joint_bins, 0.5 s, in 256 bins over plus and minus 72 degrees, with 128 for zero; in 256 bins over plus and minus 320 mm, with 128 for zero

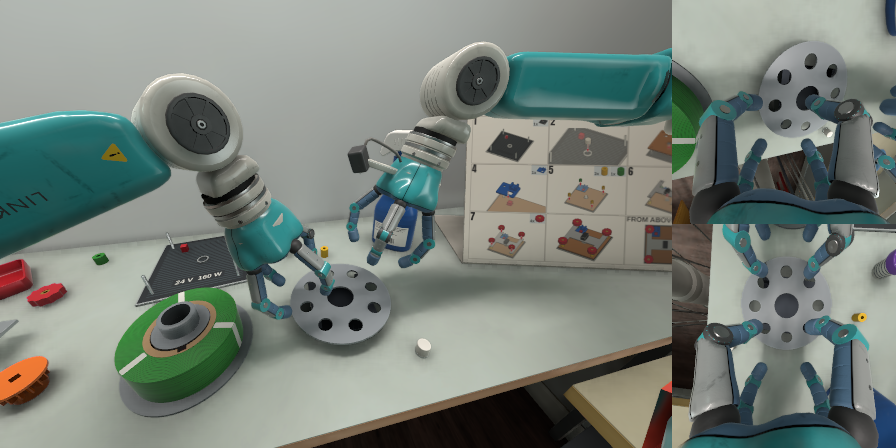R joints 31 69 -43 128 78 -71 114, 346 -243 1046, 8 36 -93, 57 -78 -26, 63, tips 0 -39 123, 38 0 123, 0 38 123, -38 0 123. L joints 56 1 -55 79 -122 84 17, 372 -126 1015, -8 -35 -93, 55 -80 26, 65, tips 0 39 123, 39 0 123, 0 -39 123, -39 0 123. Torso joints 620. Base. Head -32 30. Camera 153 -49 1240, 73 -46 -50, -53 -85 0

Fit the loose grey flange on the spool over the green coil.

122 125 124 120 123 134 123 133 128 128 128 128 128 128 128 128 128 128 128 128 127 127 127 126 127 126 127 133 128 128 128 128 128 128 128 128 128 128 128 128 128 128 128 128 128 128
